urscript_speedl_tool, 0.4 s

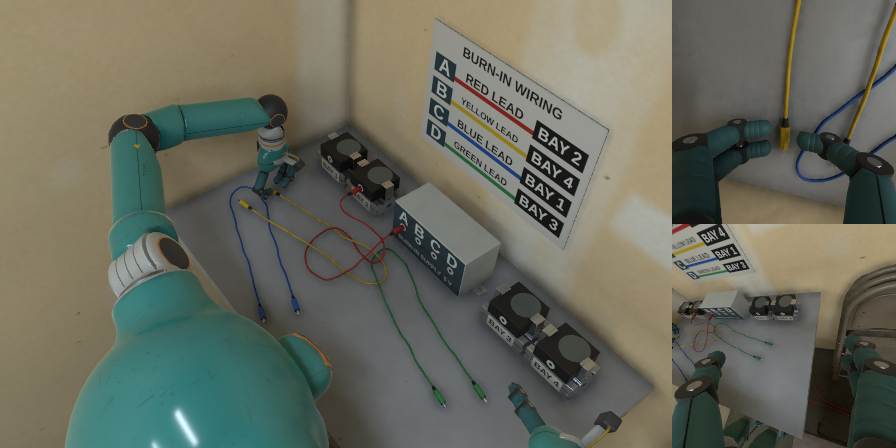R 297 847 406, 29 68 68, 75 28 -60, 126, tips 0 -75 146, 12 74 147, -12 74 147. L -145 1133 1146, -3 100 2, -59 0 -81, 24, tips 0 21 130, 12 -20 131, -12 -20 131. Base. Camera 1148, 0 74 67, 100 0 0

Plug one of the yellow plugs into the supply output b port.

speedl(in_tool([0.000, 0.000, 0.000, 0.00, 0.00, 0.00]), a=5) # right
rq_move(0) # right
set_thumb([0.000, 0.000, 0.000]) # right
set_index([0.000, 0.000, 0.000]) # right
set_middle([0.000, 0.000, 0.000]) # right
speedl(in_tool([0.002, -0.001, 0.031, 0.00, 0.00, 0.00]), a=5) # left
rq_move(206) # left
set_thumb([0.000, 0.000, 0.000]) # left
set_index([0.000, 0.000, 0.000]) # left
set_middle([0.000, 0.000, 0.000]) # left
set_base([0.000, 0.000, 0.000])
